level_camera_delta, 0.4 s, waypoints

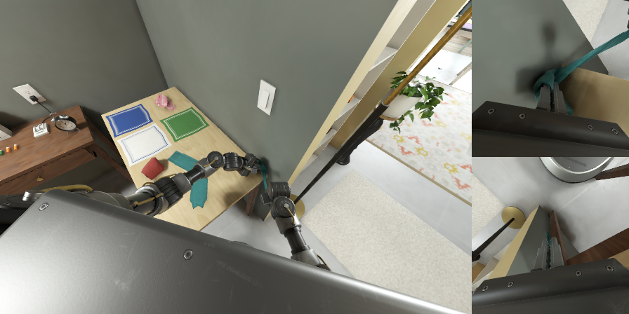R 168 807 280, -3 99 13, -97 0 -24, 4. L 126 731 445, 72 64 27, -46 73 -50, 4. Base. Head 15 55. Camera 1559, 0 82 57, 100 0 0

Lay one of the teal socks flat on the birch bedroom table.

R444458514541476515496 L499500500500500500496 B500500500 E501500
